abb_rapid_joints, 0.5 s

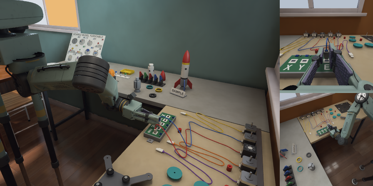R joints 28 109 -127 135 -164 114 137, 734 50 63, 93 -36 -10, -36 -93 -1, 14. Torso joints 606. Base. Camera 766 -619 502, -14 89 -43, 99 16 1
MoveAbsJ [27.8,108.5,-126.7,135.0,-163.8,113.8,137.3], vmax, fine, tool0;
g_MoveTo 13.9;
Set_torso [605.6];
Set_base [0.0,0.0,0.0];

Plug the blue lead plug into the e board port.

MoveAbsJ [25.9,109.1,-129.2,134.5,-163.6,114.5,139.5], vmax, fine, tool0;
g_MoveTo 0.1;
Set_torso [603.6];
Set_base [0.1,-0.1,0.0];
